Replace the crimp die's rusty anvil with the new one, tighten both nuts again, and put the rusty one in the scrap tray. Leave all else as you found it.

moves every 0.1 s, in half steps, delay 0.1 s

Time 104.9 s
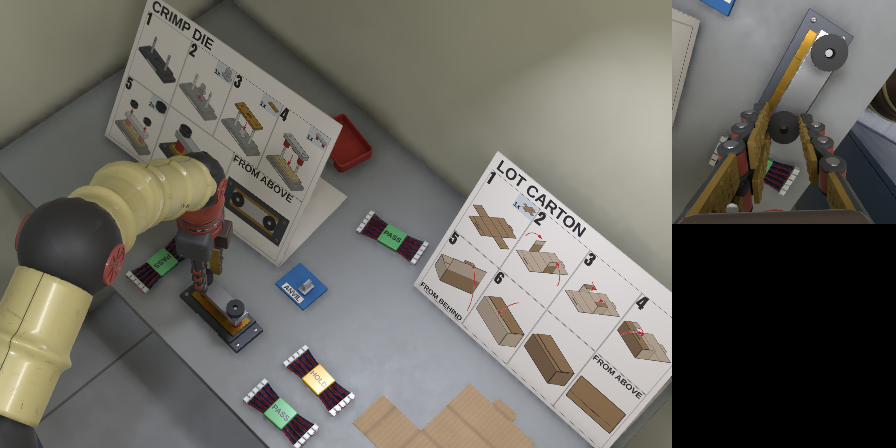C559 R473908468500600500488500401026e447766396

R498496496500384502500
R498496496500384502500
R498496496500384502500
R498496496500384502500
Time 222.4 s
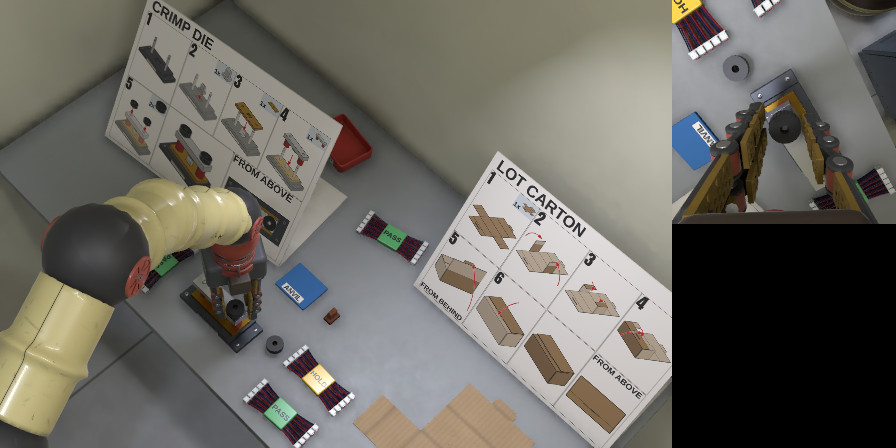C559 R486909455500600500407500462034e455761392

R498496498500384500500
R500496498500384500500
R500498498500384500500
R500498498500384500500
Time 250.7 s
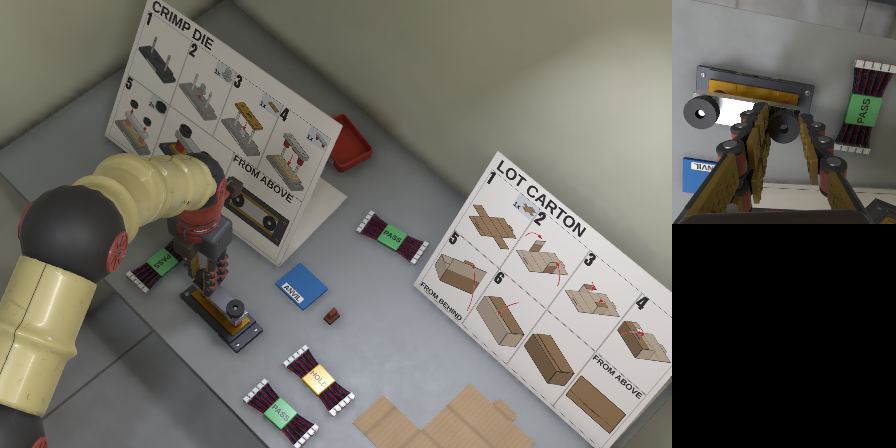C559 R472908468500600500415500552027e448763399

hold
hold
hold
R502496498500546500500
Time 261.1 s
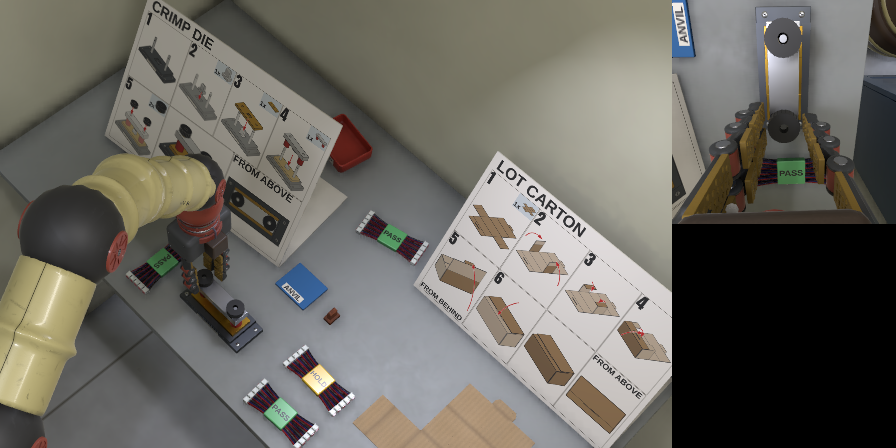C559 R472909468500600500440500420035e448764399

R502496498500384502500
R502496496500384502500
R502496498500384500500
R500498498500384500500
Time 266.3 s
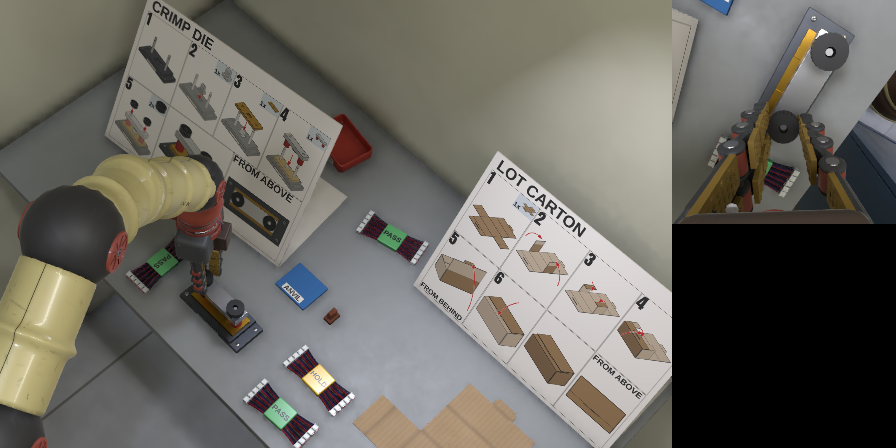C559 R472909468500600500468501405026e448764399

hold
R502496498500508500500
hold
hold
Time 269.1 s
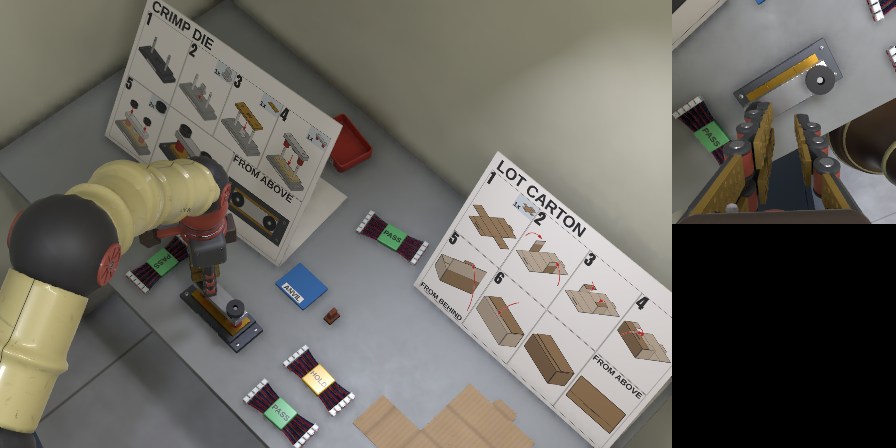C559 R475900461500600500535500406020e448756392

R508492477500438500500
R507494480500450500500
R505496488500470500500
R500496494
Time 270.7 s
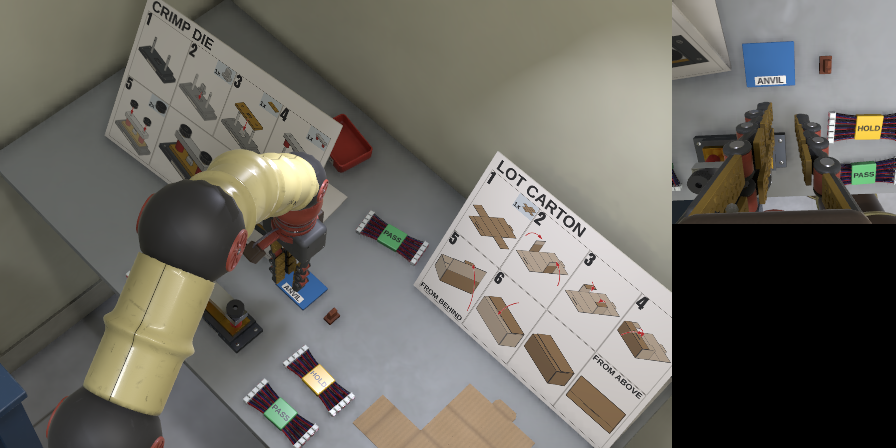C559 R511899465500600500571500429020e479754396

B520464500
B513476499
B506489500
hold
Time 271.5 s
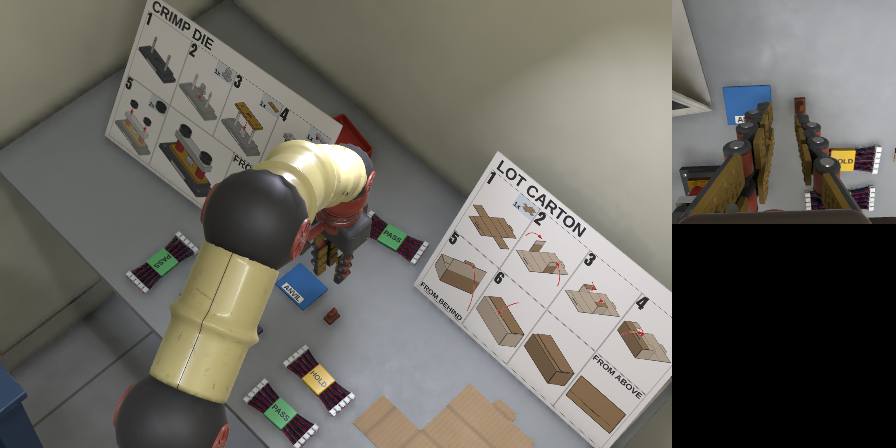C559 R525899468500600501571500429020e497754400

R501514490
R501526482
R503532480
R503538480
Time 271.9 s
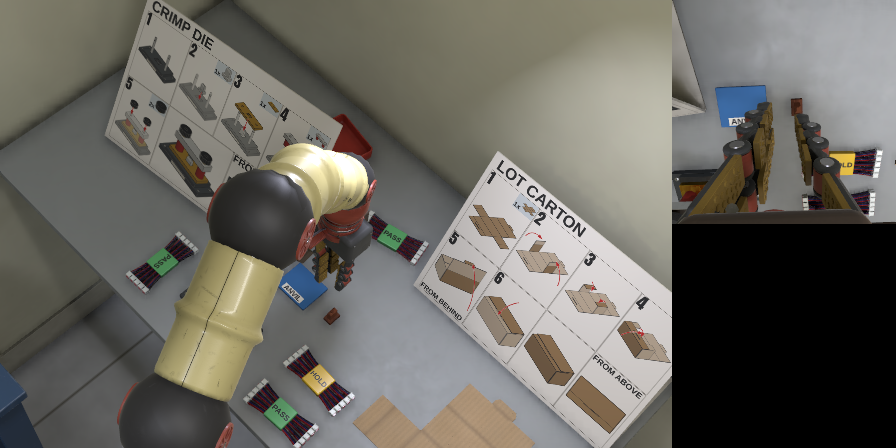C559 R525903466500600500571500429020e497755401

R503538480
R503534480
R503526484500500500500
R503518486
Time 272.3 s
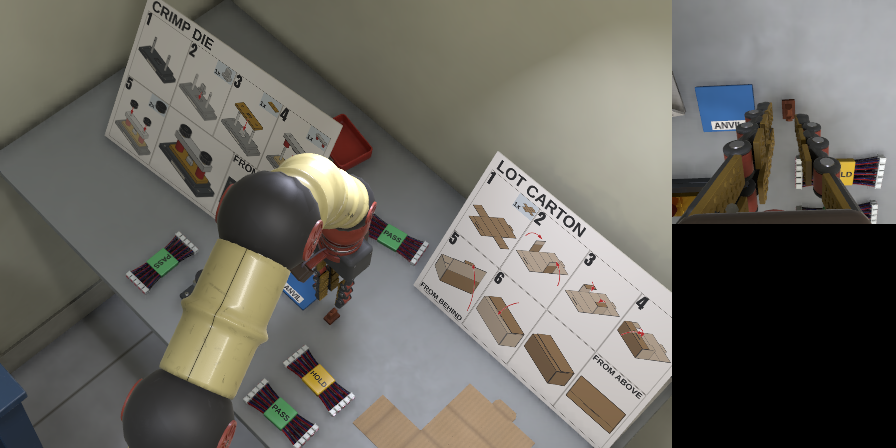C559 R526911463500600500571500429020e499759403

R501512490
hold
hold
hold
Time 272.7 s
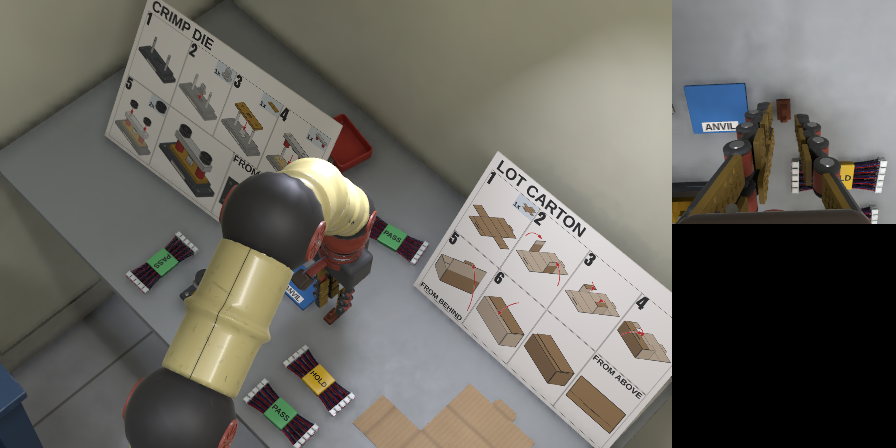C559 R526914462500600500571500429020e500761404

R500508498500498500500
R500518498
R500528498
R500530500
R500528498
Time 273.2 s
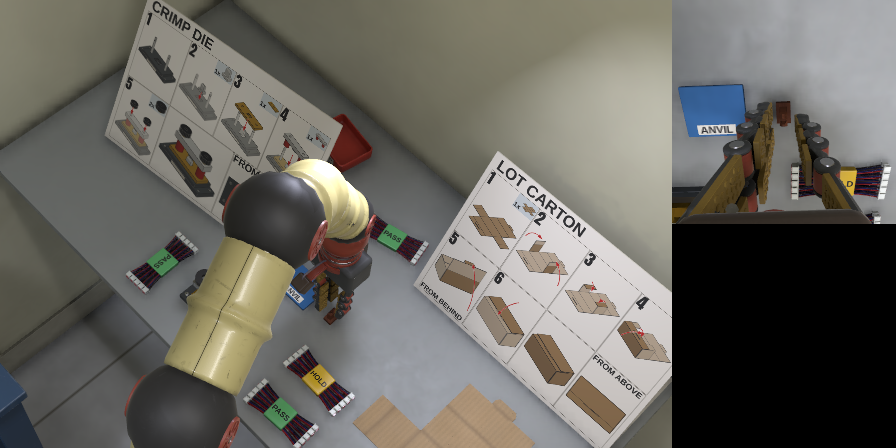C559 R526918462500600500571500430020e501763406

R498522496500500500480
R498514496
R500508498
R500504498
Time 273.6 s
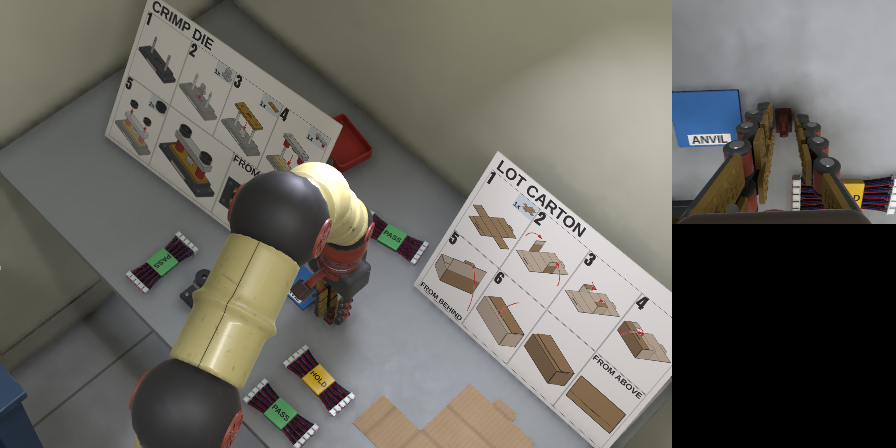C559 R526923462500600500571500430020e502767408

hold
hold
R500490498500498500500
R502480500502496500500
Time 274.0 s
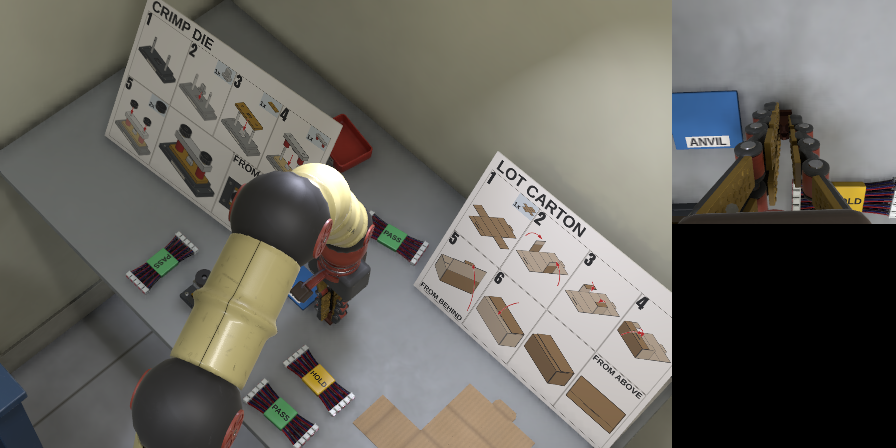C559 R526924462500600500571500430007e502767408

R509470511504492502500
R516466521506486504500
R527466540508478505500
R536468559512472505500
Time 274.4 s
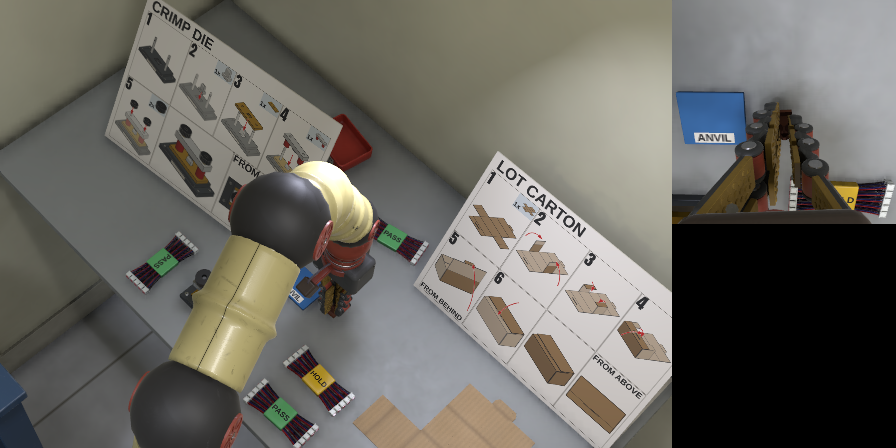C559 R528919464498600502575503434007e503765407

R540474577514466507500
R542478589518462507500
R537482601520460505500
R530484605522460504500
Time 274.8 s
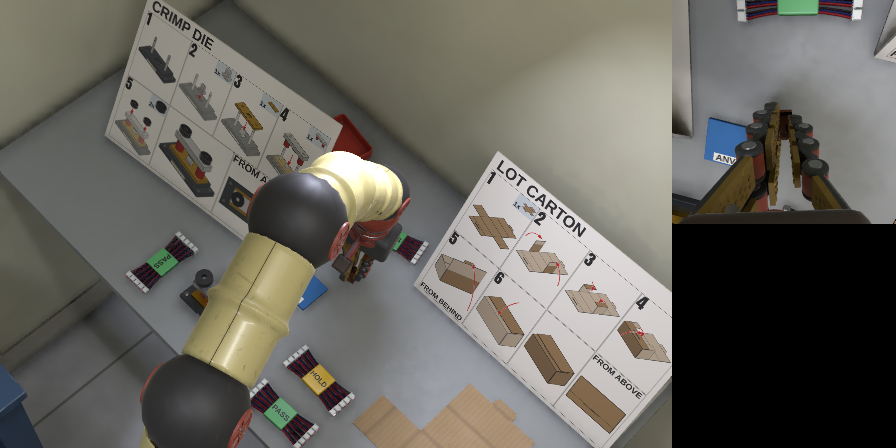C559 R536914479492599510588511454007e508768409

R522486606522460504500
R514488607524462504500
R506490611524462502500
R498494610524460500500
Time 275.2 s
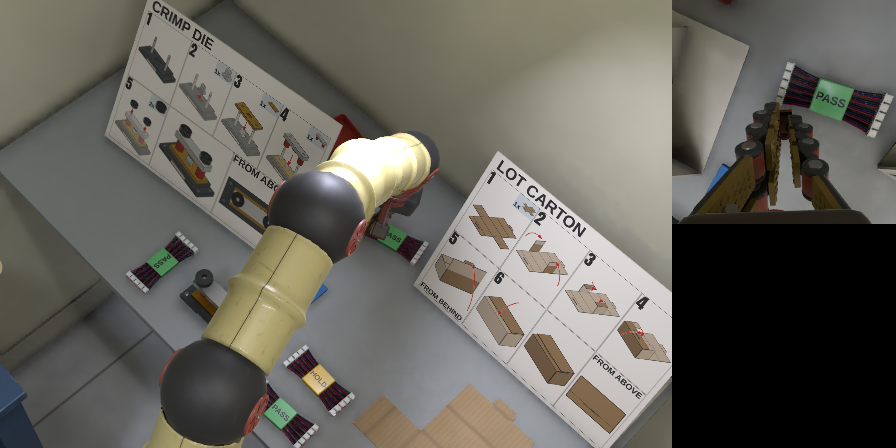C559 R541912501485597520597519483007e513778416

R490494610526460498500
R482494607526464498500
R475494598526466498500
R471494588524468498500
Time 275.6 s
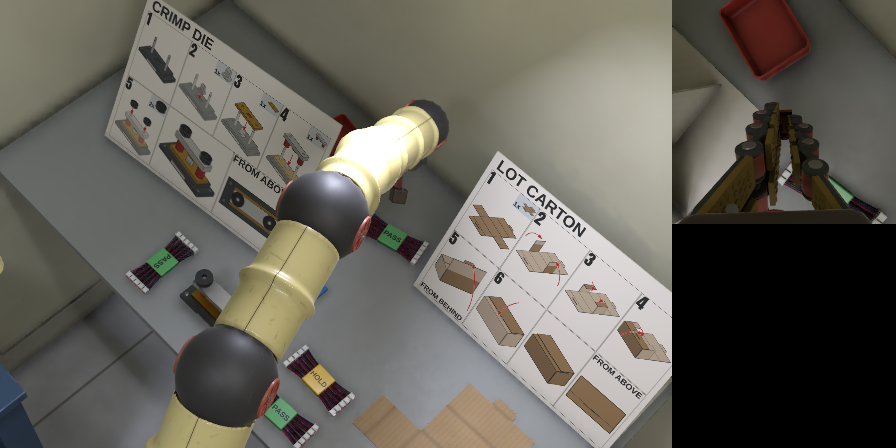C559 R540912525478593530597518514007e515790424

R470496576522474498500
R471494564518478497500
R472496550516482497500
R475496538514486497500
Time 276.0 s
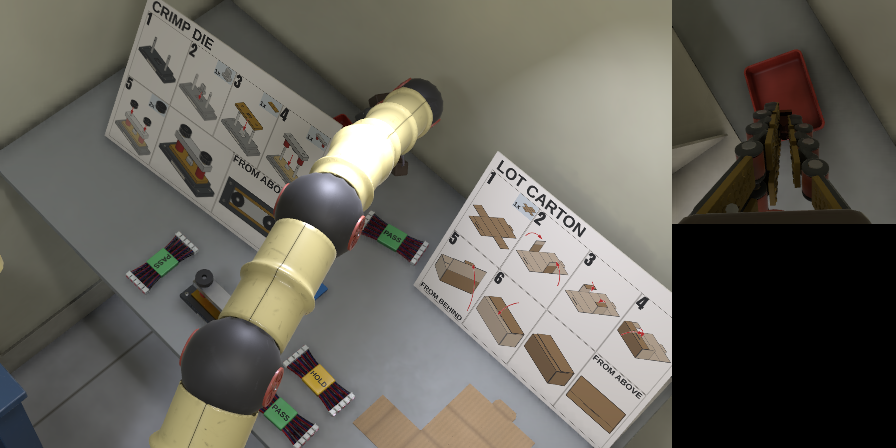C559 R535911542473588538592513536007e514800430

R482496525510490497500
R487494515506494498500
R494496506
hold
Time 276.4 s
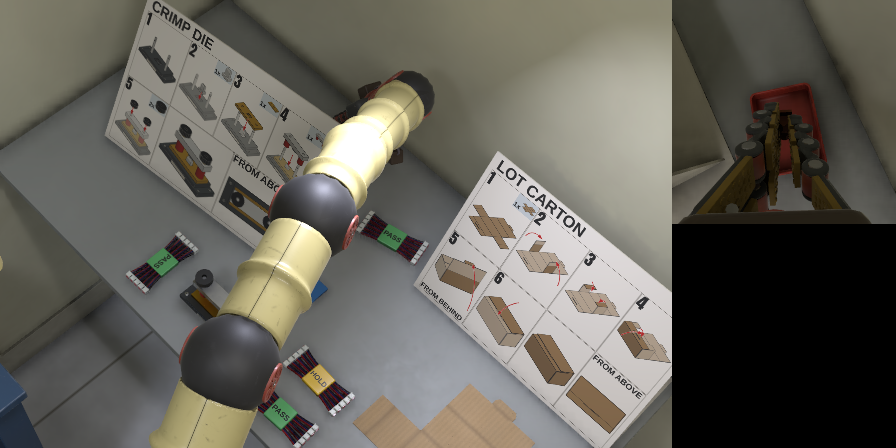C559 R531911548471586542589508544007e512804432

hold
hold
R498506496
R498520496
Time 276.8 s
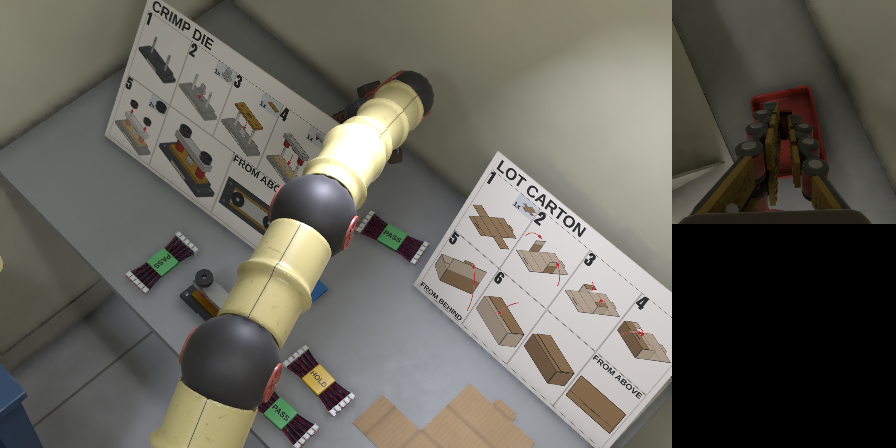C559 R531911548471586542589508544007e512805432

R498532498502500500500
R500532498
R500530496
R500522496
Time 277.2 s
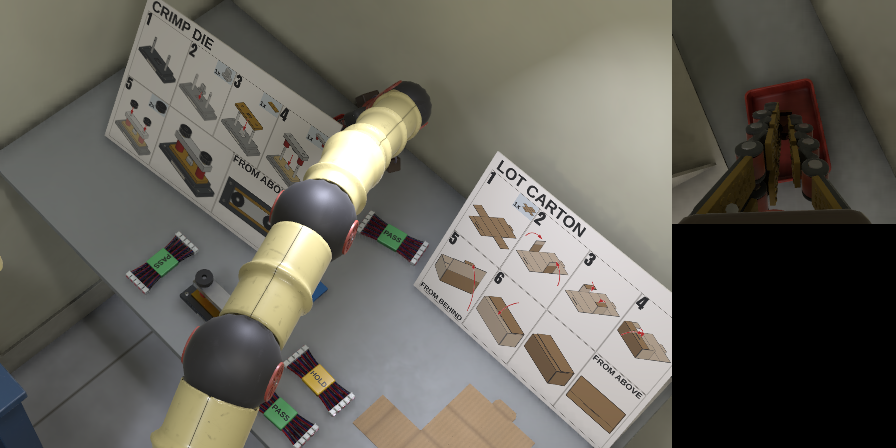C559 R530919548471586543589508544007e513809433

R498514498
R498510498500500500512
R498506496
hold
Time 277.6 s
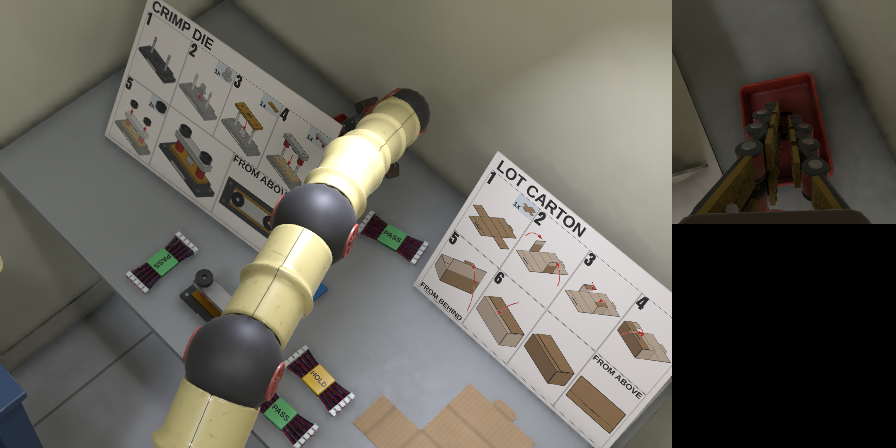C559 R530922549471586543589508544007e513812434

hold
hold
hold
hold
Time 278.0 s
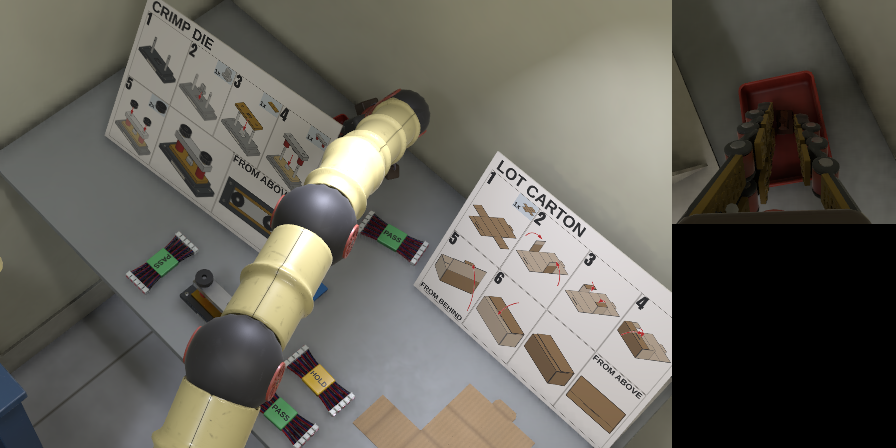C559 R530923548471586543589508544019e513812434

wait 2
R500488498
R500478498
R500468498
R500464494
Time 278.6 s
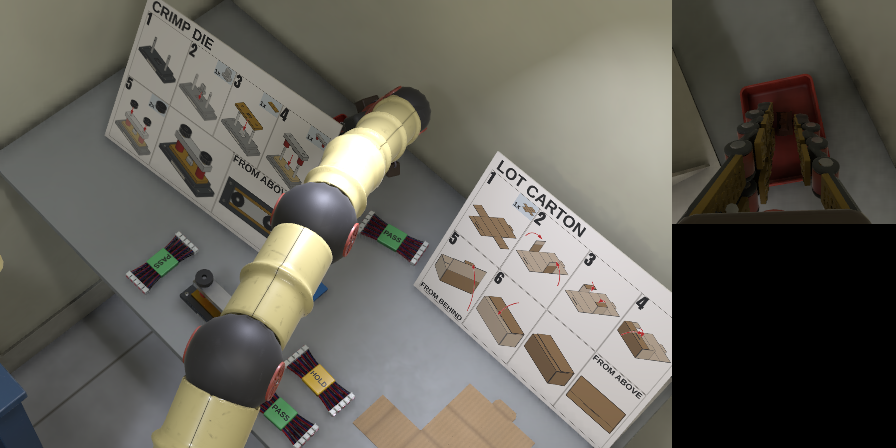C559 R531920549471586543589508544019e513811433

R513464487498504498500
R530464476496508494508
R545470455495514492500
R555470440495520490518
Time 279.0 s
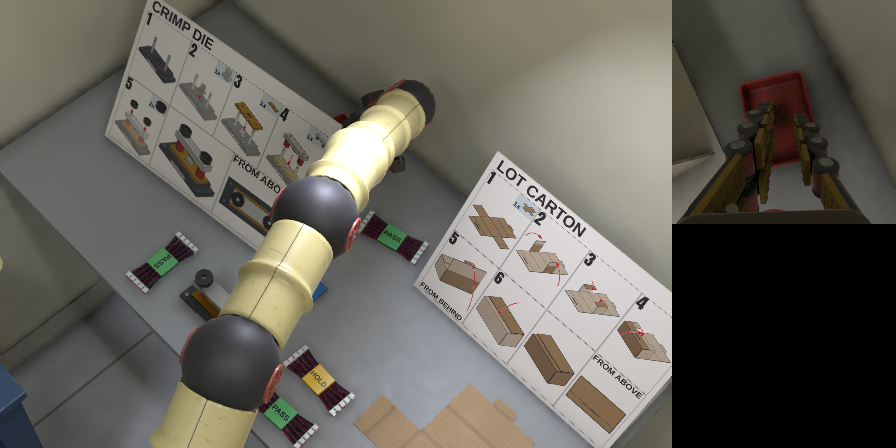C559 R535914545475587542591506541019e513804431

R556470422495522488500
R549468407493524485527
R532468398493526485500
R512468397495526486521
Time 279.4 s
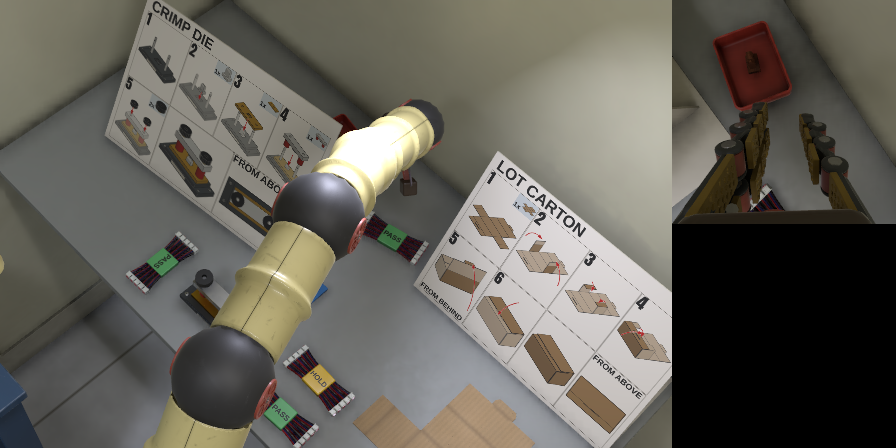C559 R546908529490590542597499525033e513789422

R493472399495524486500
R481476408495522486500
R472480424497520488500
R467486437497516492500
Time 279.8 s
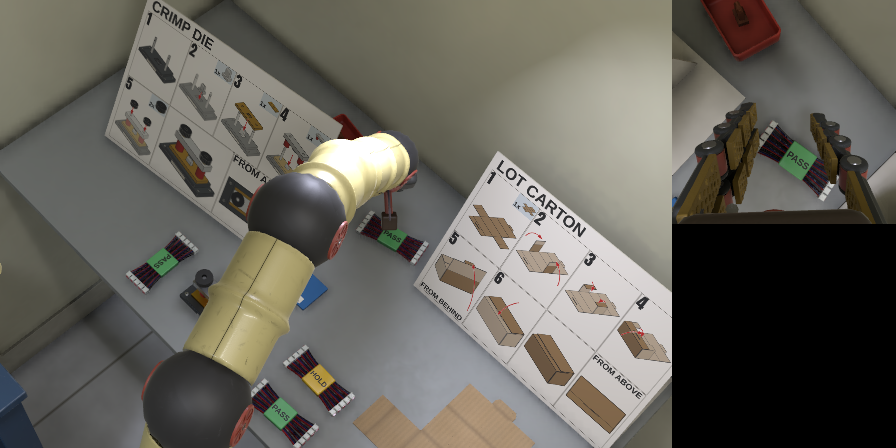C559 R544903509506591541599490508050e507771411

R467488451498514494500
R473490464498510494500
R478490474498508496500
R485492483498506498500
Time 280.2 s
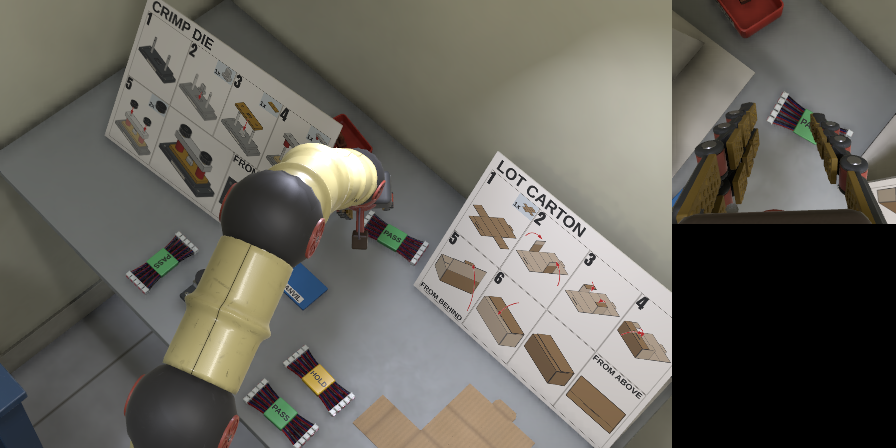C559 R538901500514590540599485499050e500763406

R493496489500502498500
hold
R500498498
hold
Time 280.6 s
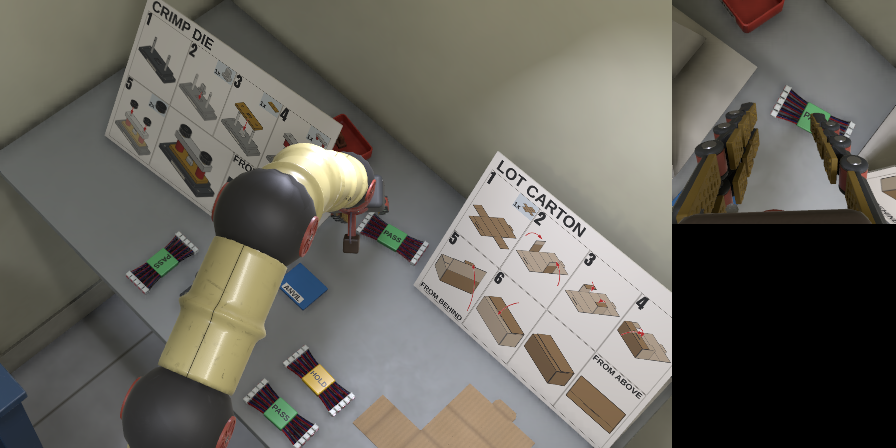C559 R537901498516590540599484497050e498761405

R500496498
hold
hold
hold
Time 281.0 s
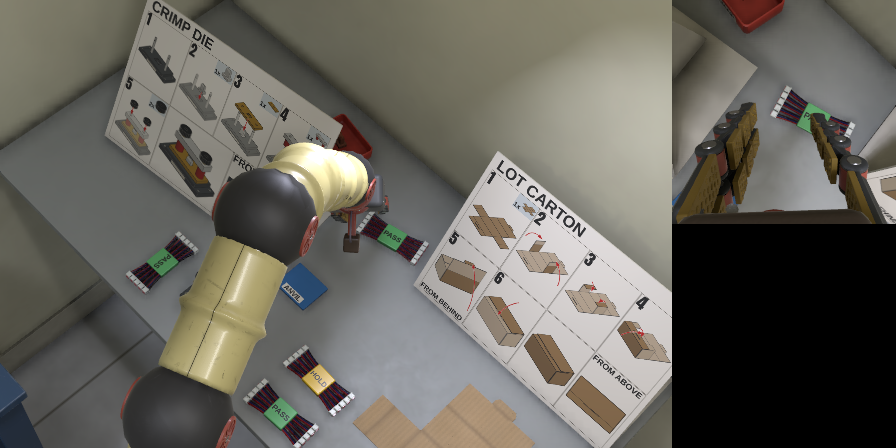C559 R537901498516590540599484497050e498761405

hold
hold
hold
hold
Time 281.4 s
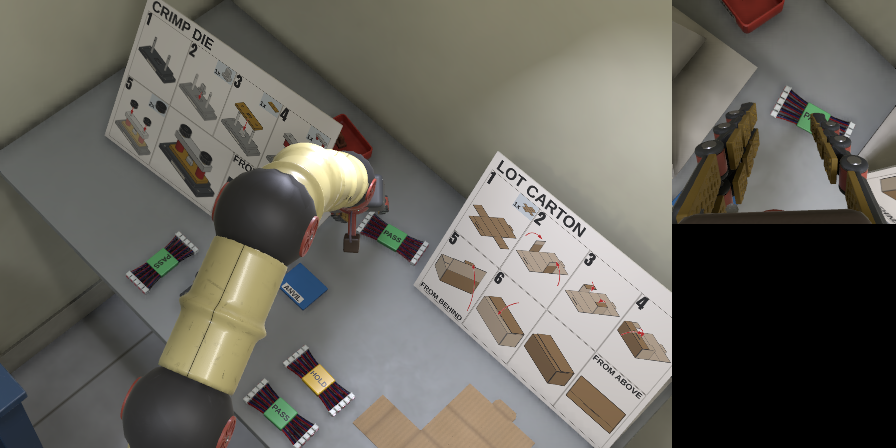C559 R537901498516590540599484497050e498761405

done
